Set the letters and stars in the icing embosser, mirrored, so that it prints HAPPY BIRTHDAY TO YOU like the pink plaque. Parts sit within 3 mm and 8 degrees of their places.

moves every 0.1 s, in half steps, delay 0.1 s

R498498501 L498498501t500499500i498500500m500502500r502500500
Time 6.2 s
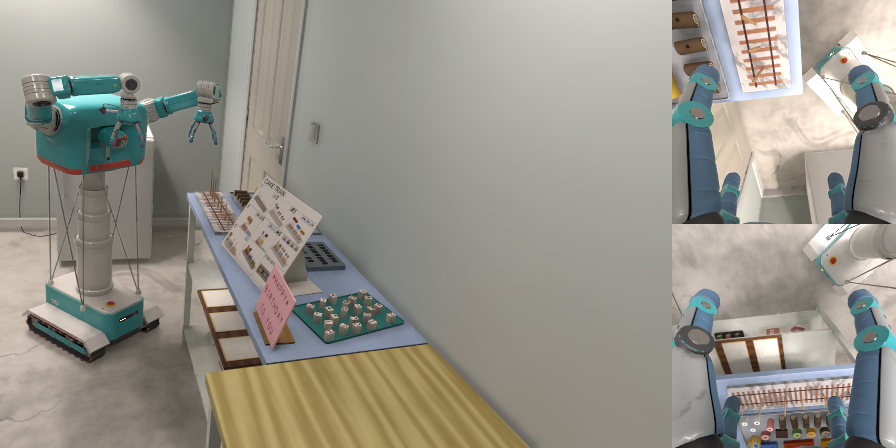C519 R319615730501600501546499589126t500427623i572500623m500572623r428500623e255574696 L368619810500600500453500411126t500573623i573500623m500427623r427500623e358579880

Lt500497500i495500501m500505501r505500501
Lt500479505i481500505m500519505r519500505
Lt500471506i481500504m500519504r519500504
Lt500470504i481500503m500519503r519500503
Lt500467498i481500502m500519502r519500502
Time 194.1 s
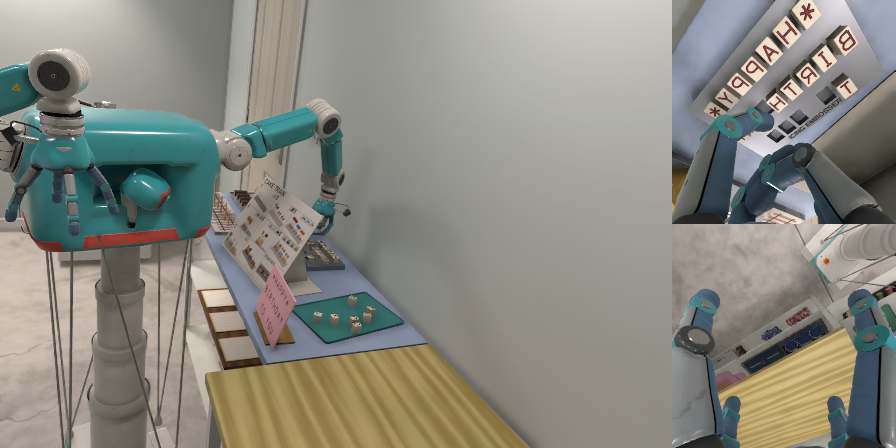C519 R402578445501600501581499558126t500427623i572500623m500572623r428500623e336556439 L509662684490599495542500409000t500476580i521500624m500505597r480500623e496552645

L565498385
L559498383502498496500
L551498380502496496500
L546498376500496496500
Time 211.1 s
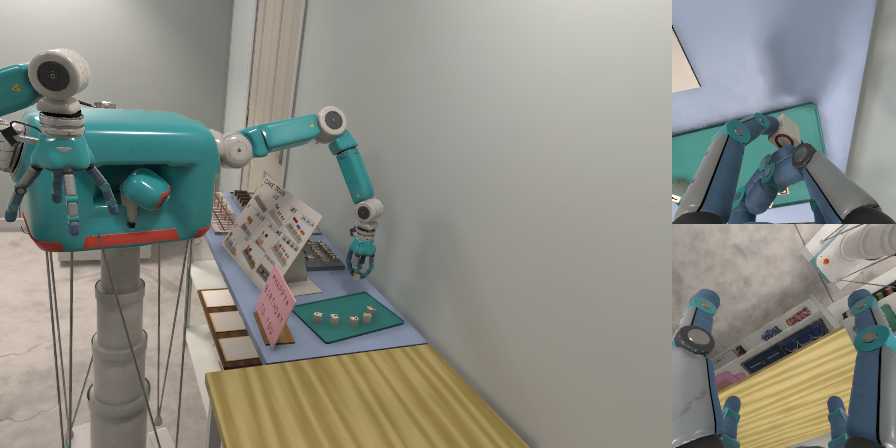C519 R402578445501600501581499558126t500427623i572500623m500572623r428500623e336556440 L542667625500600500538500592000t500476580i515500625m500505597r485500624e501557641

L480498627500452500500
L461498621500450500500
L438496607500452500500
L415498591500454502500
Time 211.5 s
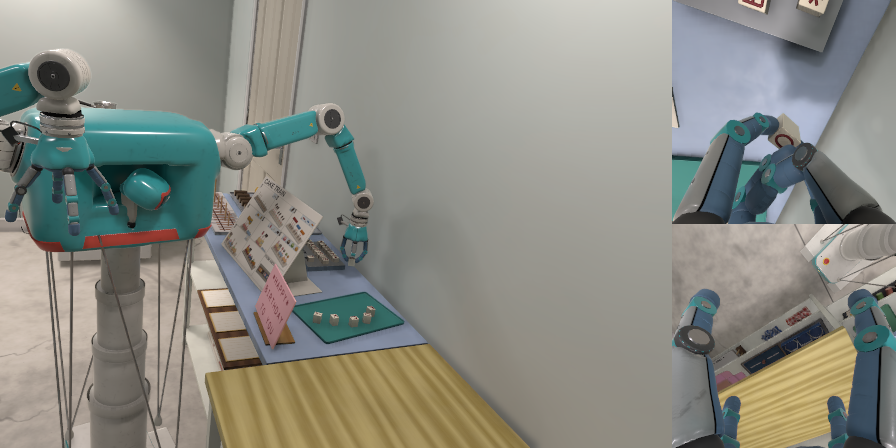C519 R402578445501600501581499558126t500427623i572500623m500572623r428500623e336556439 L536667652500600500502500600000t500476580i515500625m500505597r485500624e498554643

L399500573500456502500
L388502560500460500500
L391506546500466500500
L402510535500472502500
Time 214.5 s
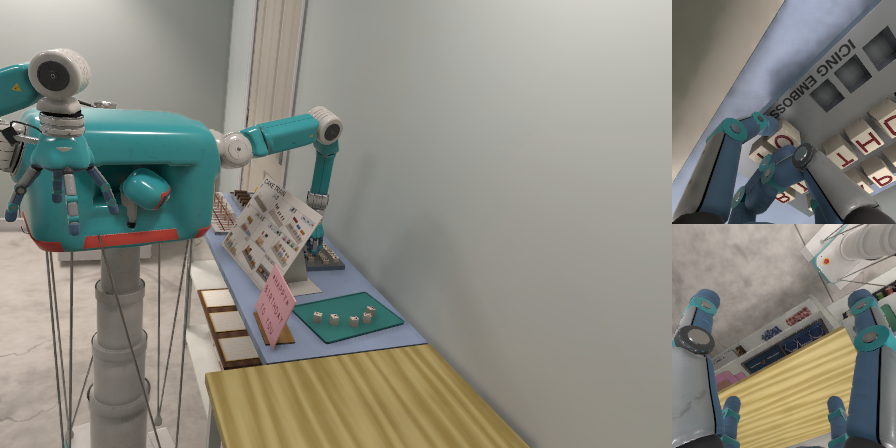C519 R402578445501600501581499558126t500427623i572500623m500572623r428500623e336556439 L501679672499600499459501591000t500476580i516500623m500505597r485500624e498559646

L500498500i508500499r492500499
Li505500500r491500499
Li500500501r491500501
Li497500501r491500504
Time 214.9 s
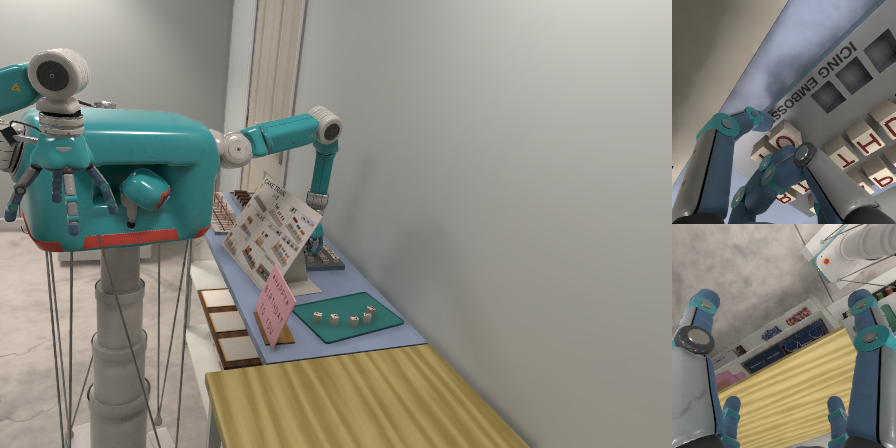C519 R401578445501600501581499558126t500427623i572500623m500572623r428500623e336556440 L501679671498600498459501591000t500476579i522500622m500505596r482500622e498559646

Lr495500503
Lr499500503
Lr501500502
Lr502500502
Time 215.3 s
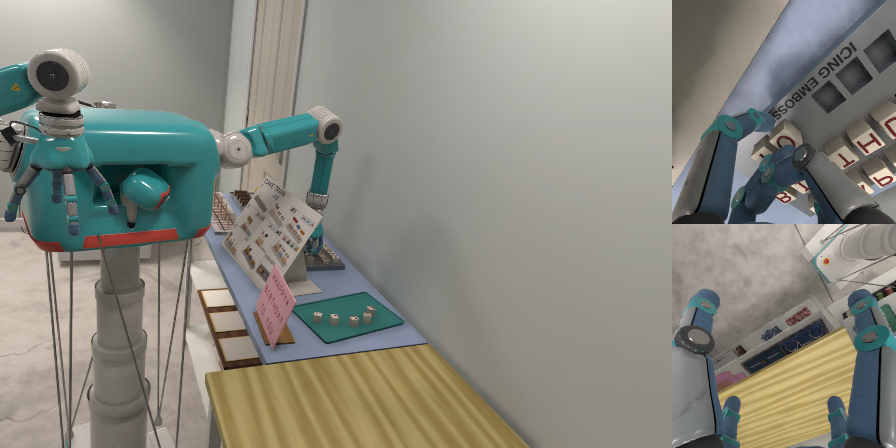C519 R401578445501600501581499558126t500427623i572500623m500572623r428500623e336556440 L501679671498600499459501591000t500476580i520500623m500505597r481500623e498558646

hold
L500500500r499500501
Lr498500499
L498496500r495500499
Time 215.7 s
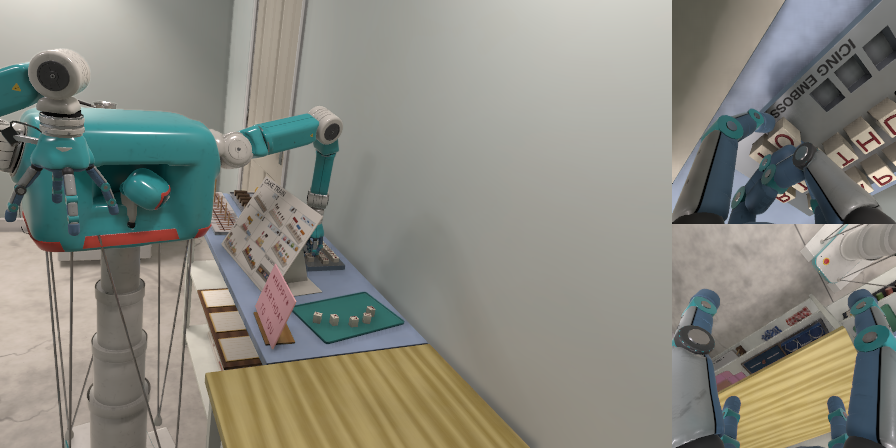C519 R402578445501600501581499558126t500427623i572500623m500572623r428500623e336556439 L501679672499600499459501591000t500476579i519500623m500505596r483500625e498559646

L500480500r492500499
L504462500500502500500r492500499
L515452493500508500500r498500499
L532452481500516500500r502500500
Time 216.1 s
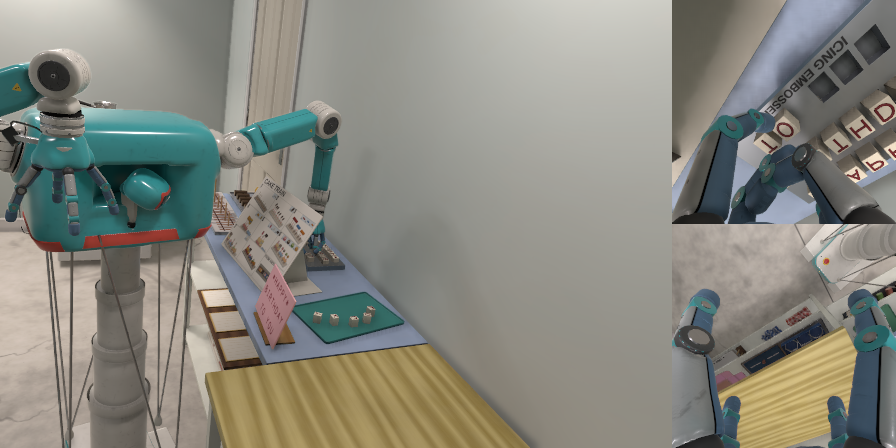C519 R402578445501600501581499558126t500427623i572500623m500572623r428500623e336556440 L502674671498600498461501592000t500476580i519500623m500505597r476500623e496555646

L564464462500530500500r504500500
L592476442500546500500
L603488423500558500500
L601494409500564498500i501500500
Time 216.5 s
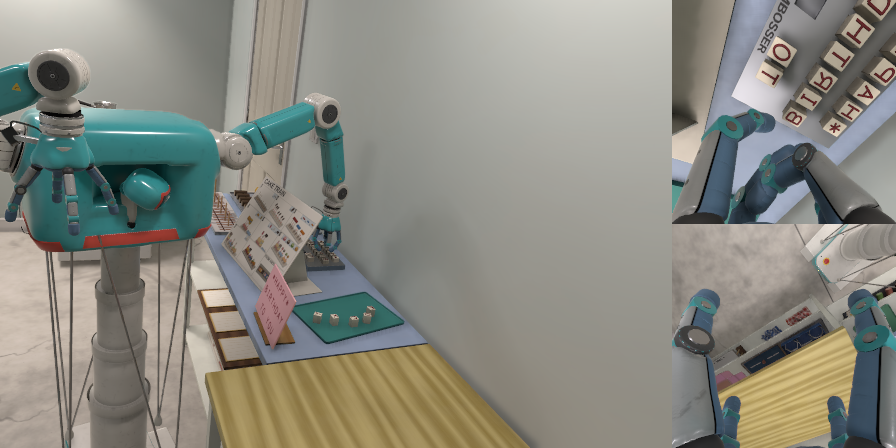C519 R402578445501600501581499558126t500427623i572500623m500572623r428500623e336556439 L517667661498600499487501599000t500476580i519500623m500505597r480500623e495548644

L586498393500568498500
L571498382500570498500
L560498375500572498500
L552498372498572498500
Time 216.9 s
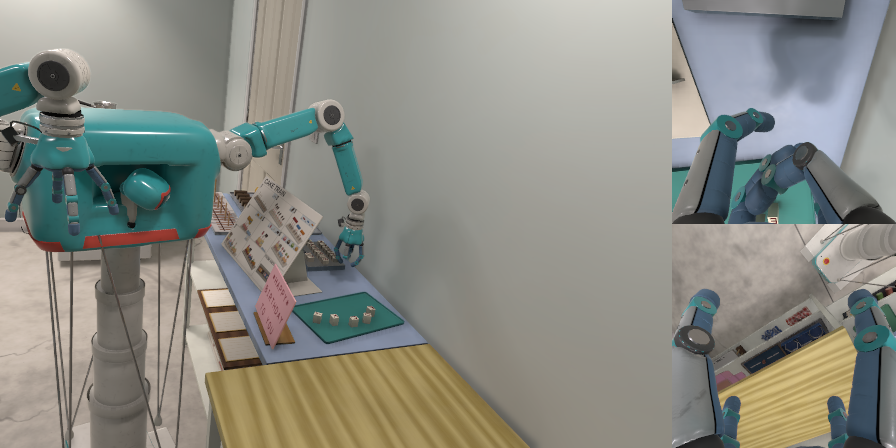C519 R402578445501600501581499558126t500427623i572500623m500572623r428500623e336556439 L535667637498600501538500592000t500476579i520500623m500505596r480500623e498551641

L542498369498572498500
L536498367500572498500
L530498366500572498500
L526500368498570500500
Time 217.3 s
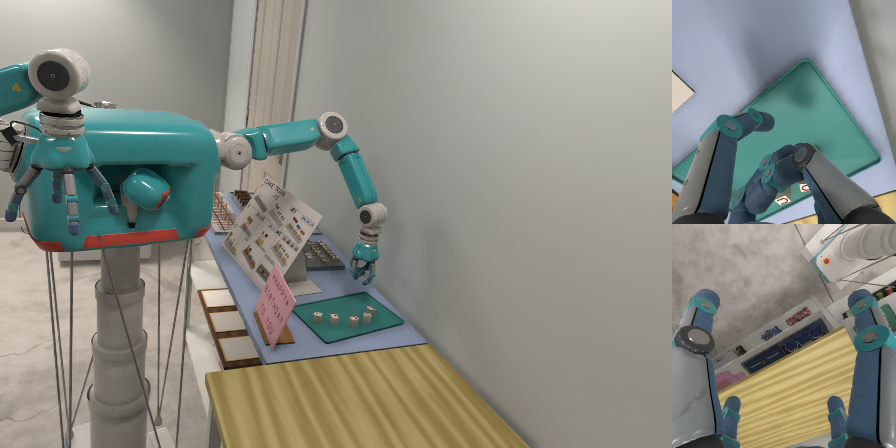C519 R402578445501600501581499558126t500427623i572500623m500572623r428500623e336556439 L544667608500600501581500558000t500476580i520500623m500505597r480500623e503562640

L520504375498564500500
L514508391500556498500
L509512426500538498500
L503516462498520500500
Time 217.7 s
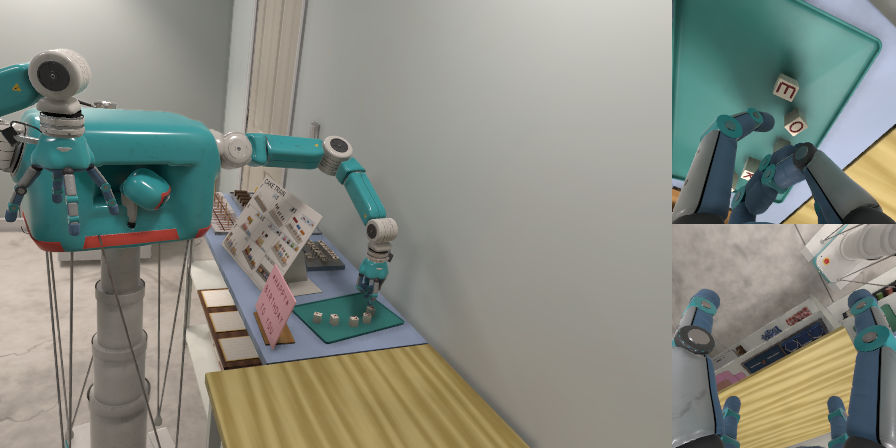C519 R402578445501600501581499558126t500427623i572500623m500572623r428500623e336556439 L549669582500600500599500516000t500476579i520500623m500505596r480500623e509578632

L501520488
L498520500500502500500
L498512502
hold
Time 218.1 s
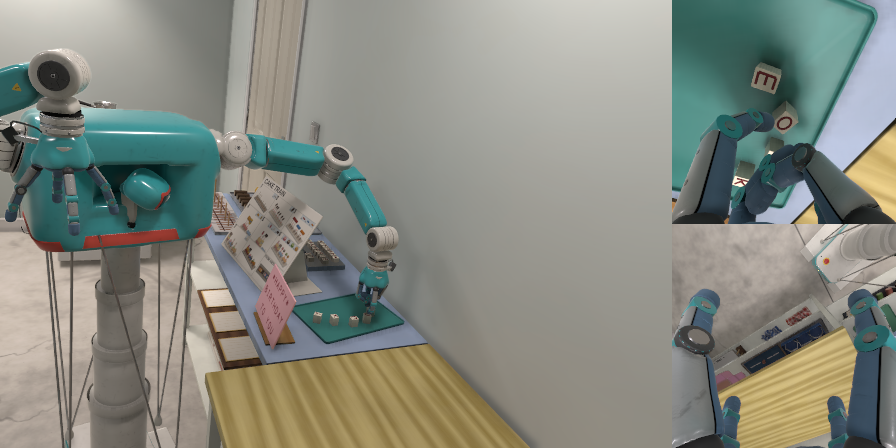C519 R402578445501600501581499558126t500427623i572500623m500572623r428500623e336556439 L549673579500600500599500510000t500476580i520500623m500505597r480500623e510584629

hold
L500498502
hold
L498500502
L498510502
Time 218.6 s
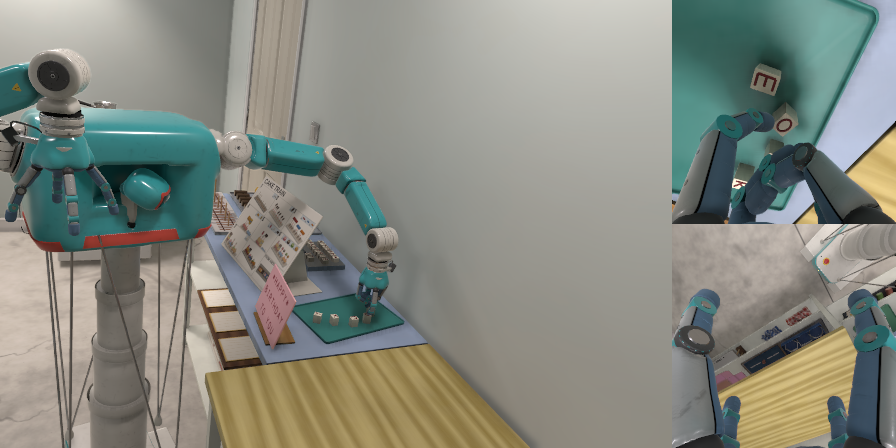C519 R402578445501600501581499558126t500427623i572500623m500572623r428500623e336556439 L549673579500600500599500511000t500476580i520500623m500505597r480500623e510584629

L500522502500502500500
L500526502
L500522502
L500512500
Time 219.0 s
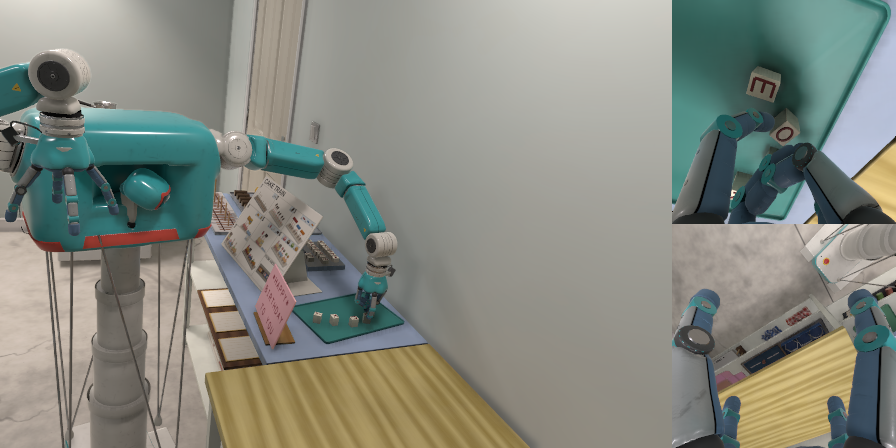C519 R402578445501600501581499558126t500427623i572500623m500572623r428500623e336556439 L549678579500600500600500510000t500476580i520500623m500505597r480500623e510587628

hold
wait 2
Li491500499r508500500
hold
L498498502i493500500
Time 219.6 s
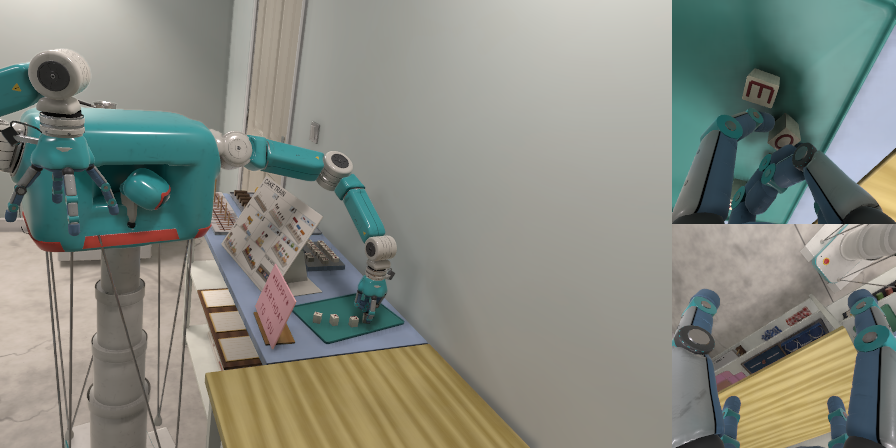C519 R402578445501600501581499558126t500427623i572500623m500572623r428500623e336556440 L549680579500600500600500510000t500476580i519500623m500505597r481500623e510589627

Li496500500r504500500
Li495500500r506500499
Li492500499r509500498
Li490500497r511500496
Li489500495r512500495
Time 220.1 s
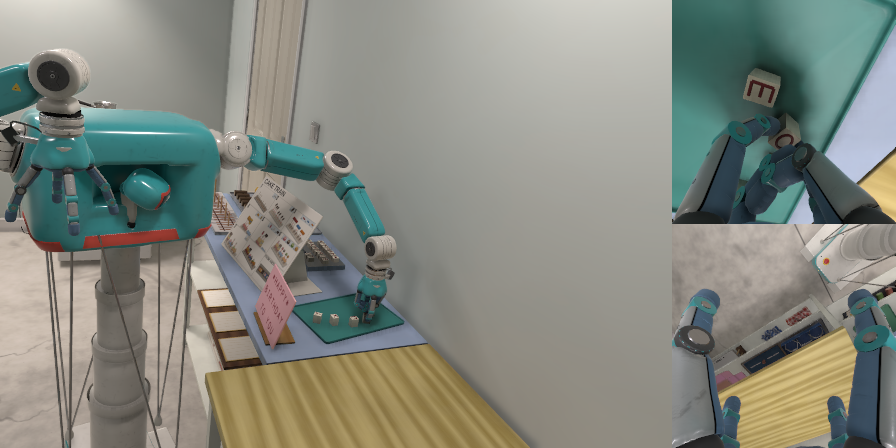C519 R402578445501600501581499558126t500427623i572500623m500572623r428500623e336556439 L549679579500600500600500510000t500476580i514500625m500505597r486500625e510588627

Lr513500493
Li491500495r512500493
hold
hold
L500478502
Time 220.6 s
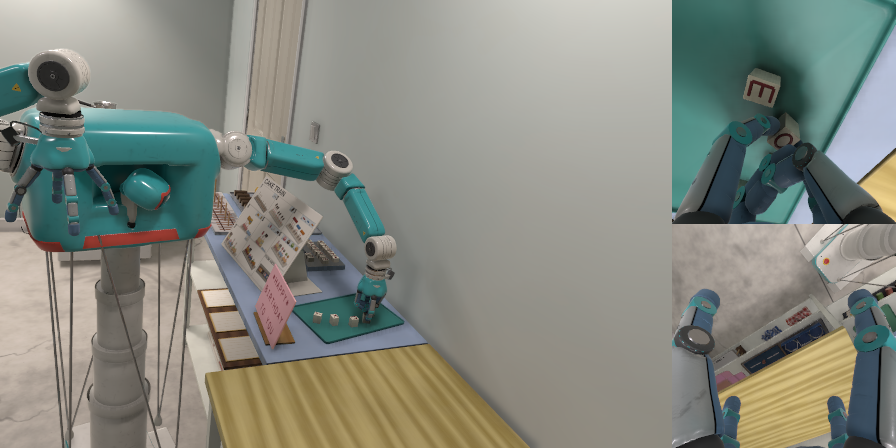C519 R402578445501600501581499558126t500427623i572500623m500572623r428500623e336556439 L549679579500600500600500510000t500476580i514500625m500505597r488500624e510589627

L500458502
L500448502
L497450506
L493462530500498500500
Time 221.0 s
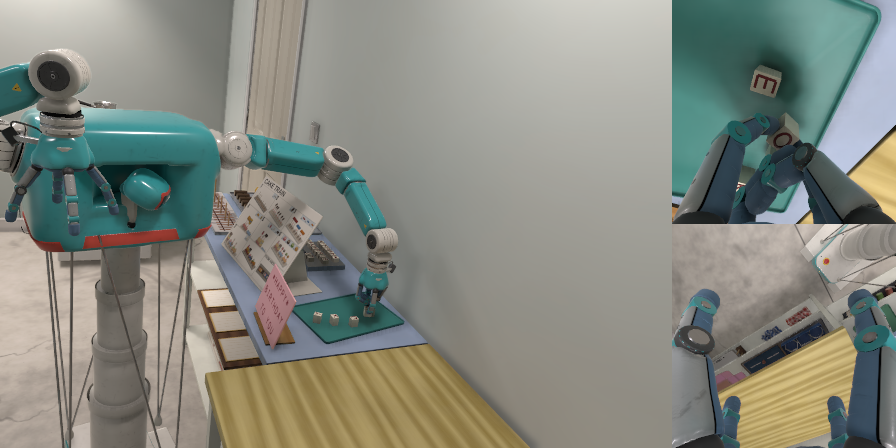C519 R402578445501600501581499558126t500427623i572500623m500572623r428500623e336556440 L549673580500600500600500510000t500476580i515500625m500505597r488500623e510584629

L487474559500496500500
L479486593498494502500
L473494616498492504500
L468496626499490506500
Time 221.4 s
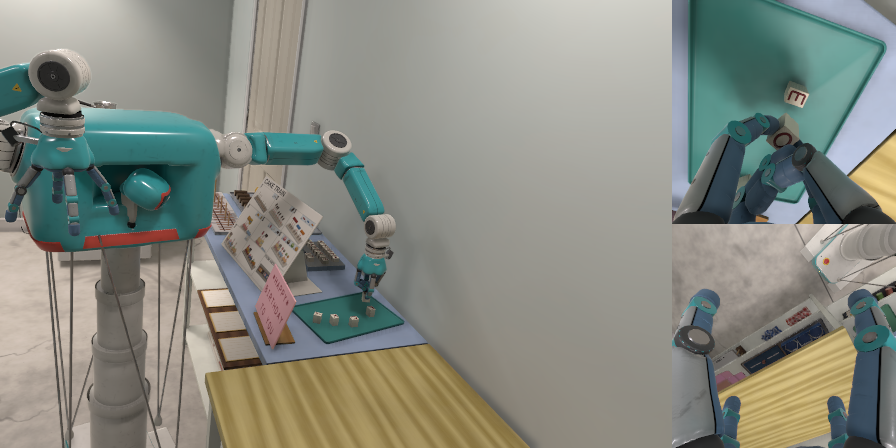C519 R402578445501600501581499558126t500427623i572500623m500572623r428500623e336556440 L546667592500600500599501512000t500476580i515500625m500505597r488500623e507573636

L464498627499490506500
L462498629499490506500
L458498629499490506500
L452498624499490506500
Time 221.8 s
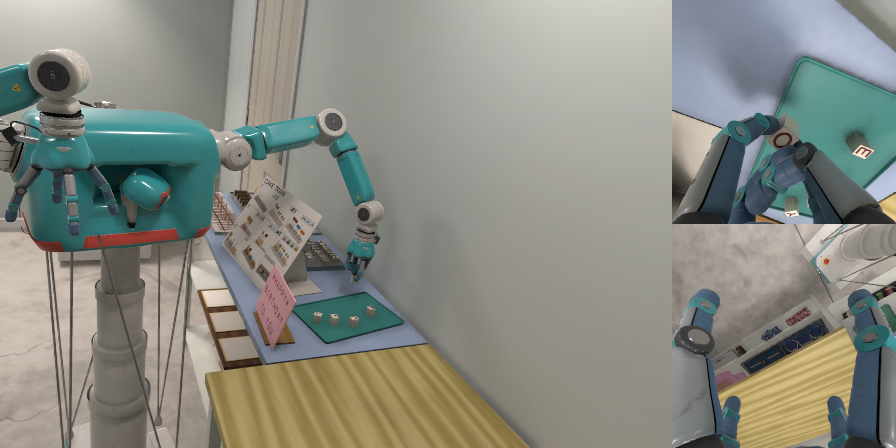C519 R402578445501600501581499558126t500427623i572500623m500572623r428500623e336556439 L539667619495600499598505520000t500476579i515500625m500505596r488500623e501558641

L449498622500490504500
L443498619500490502500
L437498617502490500500
L429496612502490496500
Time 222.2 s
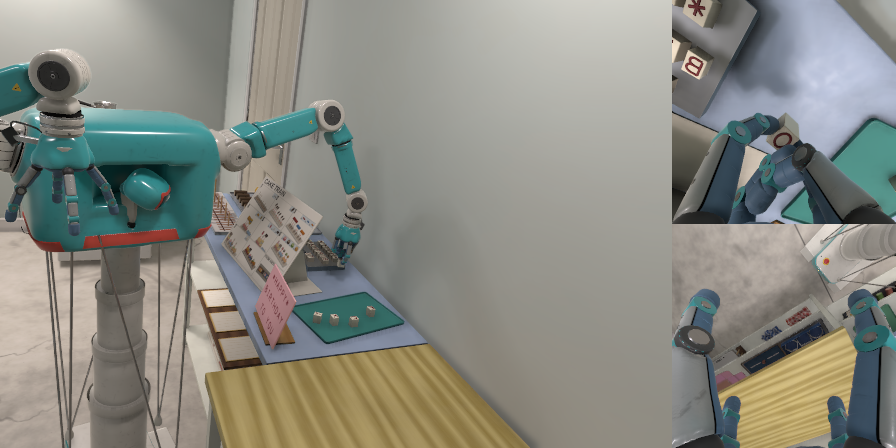C519 R402578445501600501581499558126t500427623i572500623m500572623r428500623e336556439 L528667647493600498596508528000t500476580i515500625m500505597r488500623e498550641

L422498605505490494500
L416500601505492494500
L413502594503492494500
L416506587503492494500
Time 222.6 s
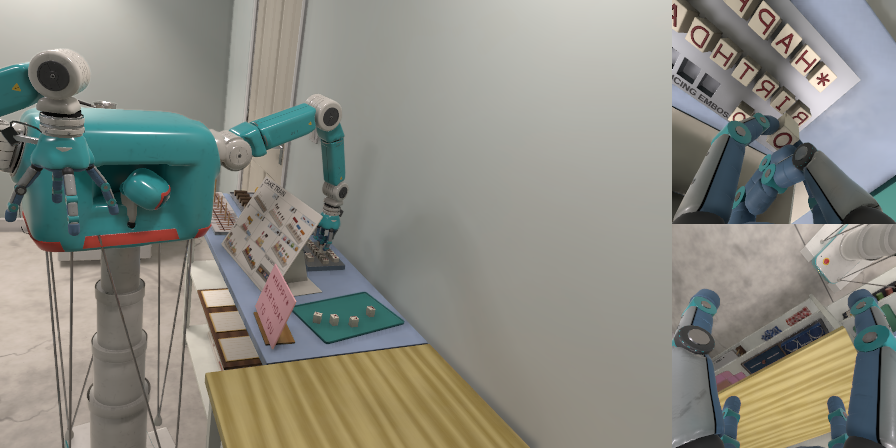C519 R402578445501600501581499558126t500427623i572500623m500572623r428500623e336556439 L511667670496600500593503536000t500476580i515500625m500505597r488500623e495549644

L422510579502492496500
L445514557
L471518531502498500500
L489522513
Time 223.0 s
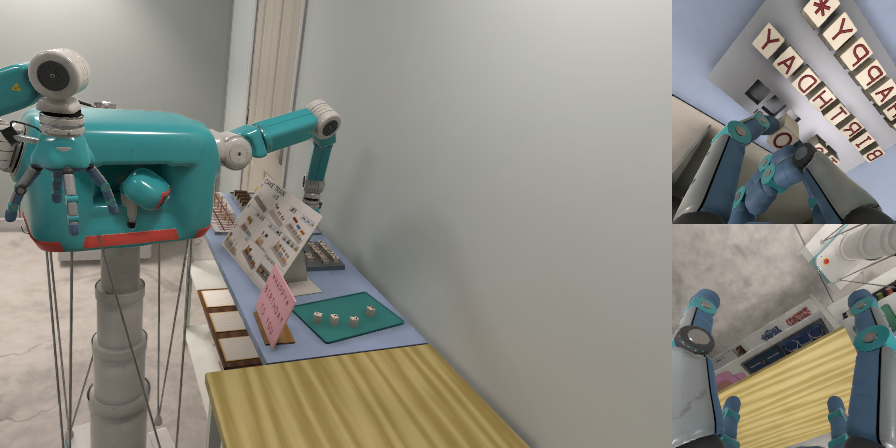C519 R402578445501600501581499558126t500427623i572500623m500572623r428500623e336556439 L495670686500600501591500541000t500476580i515500625m500505597r488500623e496556647

L496524504
L498518500
hold
hold
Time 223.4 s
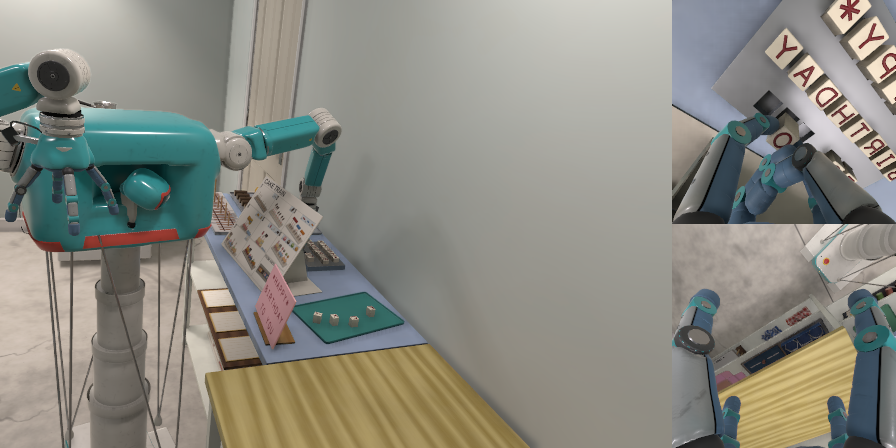C519 R402578445501600501581499558126t500427623i572500623m500572623r428500623e336556439 L494675688499600502591500541000t500476580i515500625m500505597r488500623e497561647

hold
L502500498506500501500
L502502498510500501500
L502502498
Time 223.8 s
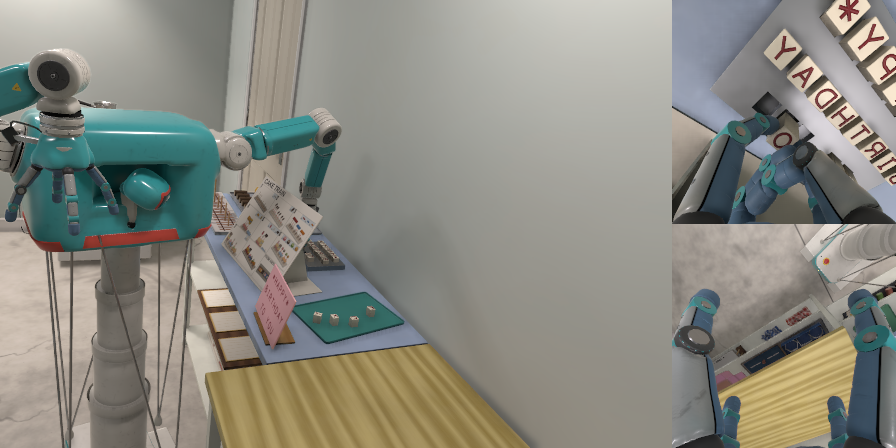C519 R402578445501600501581499558126t500427623i572500623m500572623r428500623e336556439 L494675688499600505591499541000t500476579i515500625m500505596r488500623e497561647

L500502500
L500506500
L498510500
L498514500
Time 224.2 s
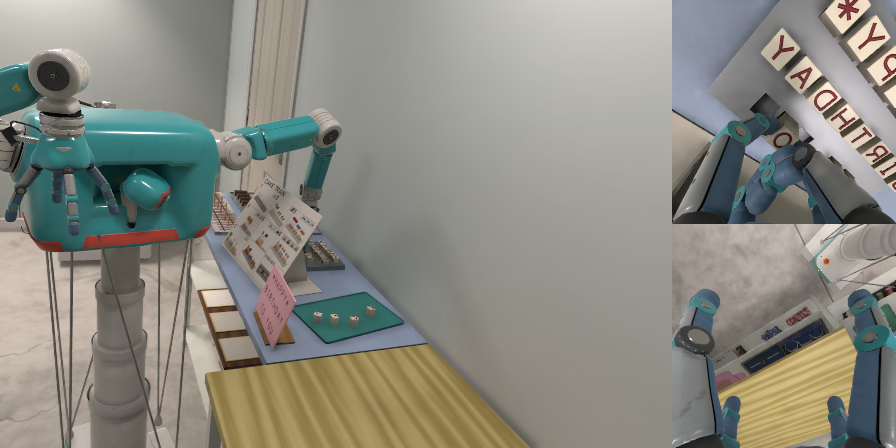C519 R402578445501600501581499558126t500427623i572500623m500572623r428500623e336556439 L494677688499600506591499541000t500476580i515500625m500505597r488500623e498561647

L500516500
L500516500
L500512500
L500502500
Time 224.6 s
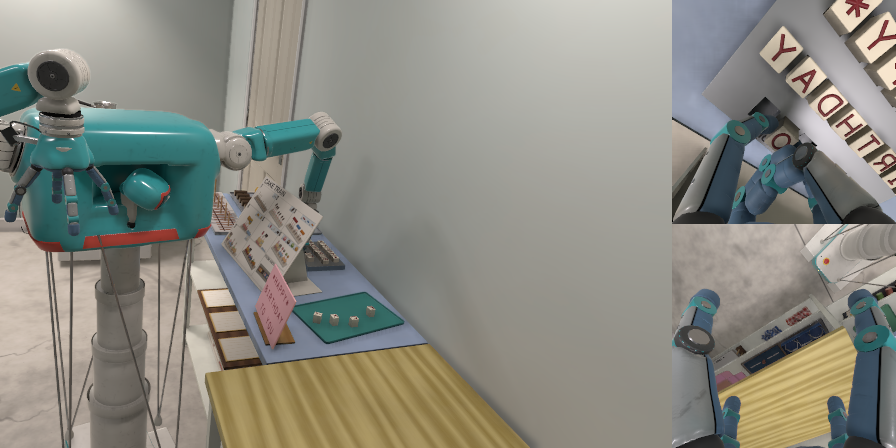C519 R402578445501600501581499558126t500427623i572500623m500572623r428500623e336556439 L494679688499600507591498541000t500476580i516500625m500505597r489500622e498564647

L500496500i495500497r499500501
Li491500496r498500502
Li488500494r497500502
Li486500492r499500501
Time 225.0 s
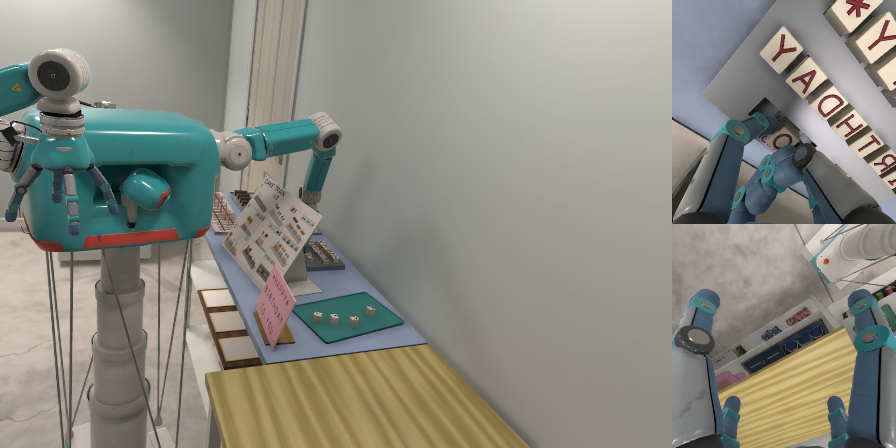C519 R402578445501600501581499558126t500427623i572500623m500572623r428500623e336556439 L494679688499600506591499541000t500476580i515500624m500505597r487500624e498564647

Li485500492r502500500
Li484500492r504500499
hold
Li508500499r495500500
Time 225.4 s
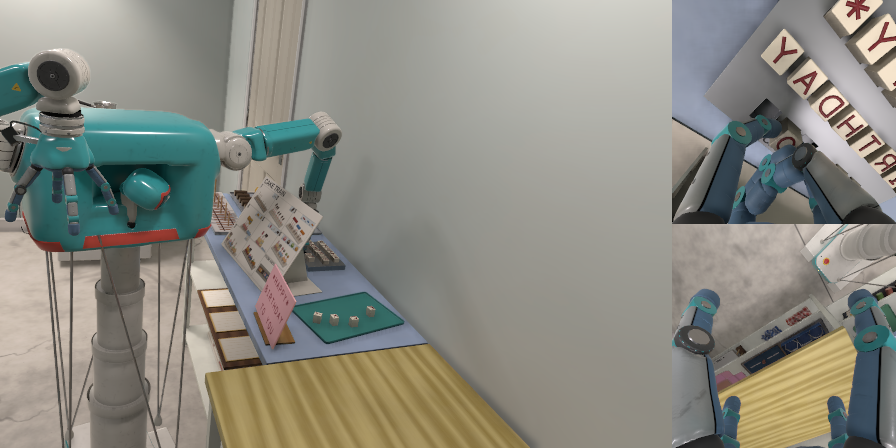C519 R402578445501600501581499558126t500427623i572500623m500572623r428500623e336556440 L494679688499600506591499541000t500476580i512500623m500505597r485500625e498564647

Lr492500499
hold
Li508500501r496500500
Li503500501r500500499
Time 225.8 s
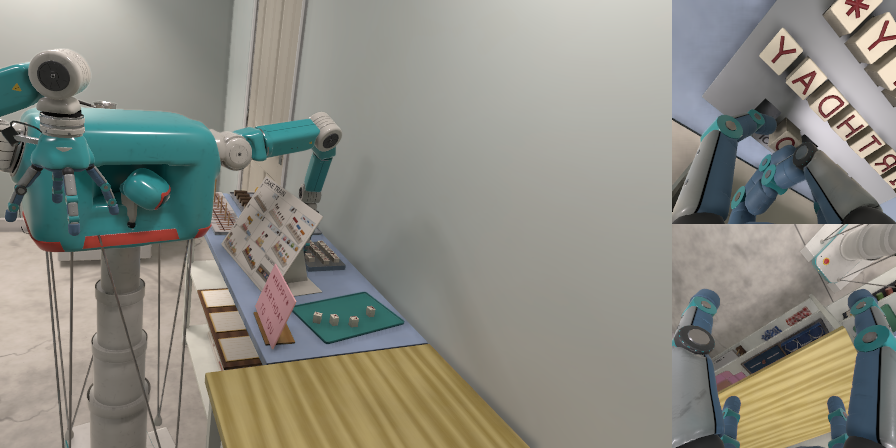C519 R402578445501600501581499558126t500427623i572500623m500572623r428500623e336556440 L494679688499600506591499541000t500476579i519500622m500505596r479500624e498564647

Li500500501
Lr502500499
L500498500
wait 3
L500482502
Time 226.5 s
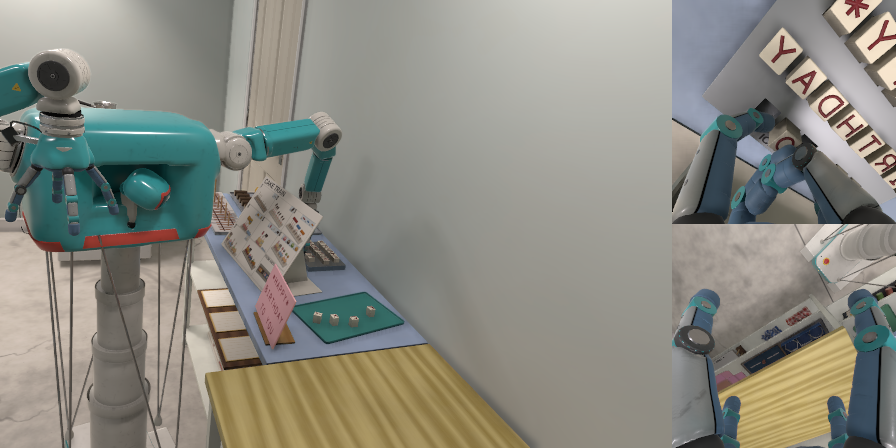C519 R402578445501600501581499558126t500427623i572500623m500572623r428500623e336556440 L494679688499600506591499541000t500476580i520500623m500505597r480500623e498564647

L500466500
L500466496496500498500
L503474492488500497500
L505484490480500494500
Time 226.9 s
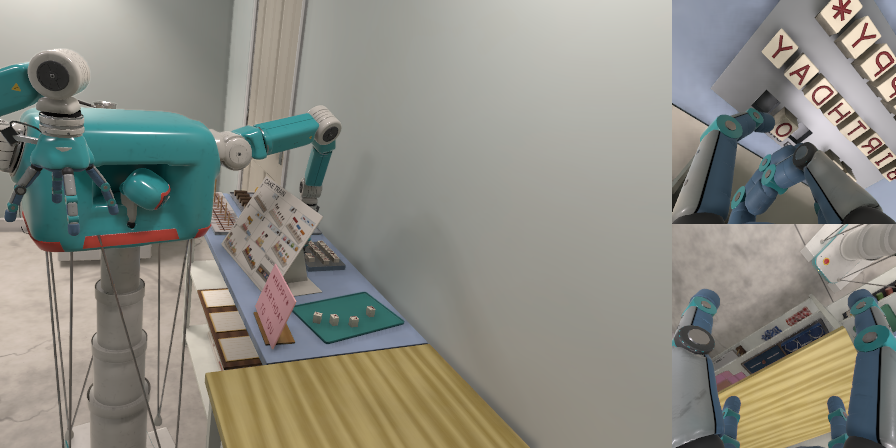C519 R401578445501600501581499558126t500427623i572500623m500572623r428500623e336556440 L495673687500600504591498541000t500476579i520500623m500505597r480500623e497559647

L505494486477500492500
L503498486481500492500
L503498490487500493500
L503506494492500497500
